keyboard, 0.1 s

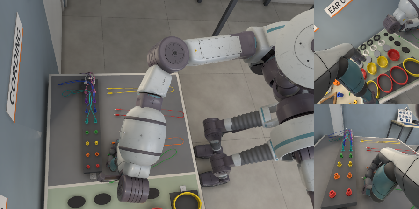R 22 1066 317, -39 90 19, 28 -8 96, 0, tips 24 47 133, 27 68 135, 9 55 88. L 377 815 -39, 0 100 0, 99 0 11, 119, tips 21 14 152, 30 -130 154, 6 -130 154. Base. Camera 1068, 17 87 46, 98 -19 0

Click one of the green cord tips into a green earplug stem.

R> a1 r10 w1 q2 l1 middle 0 0 -2
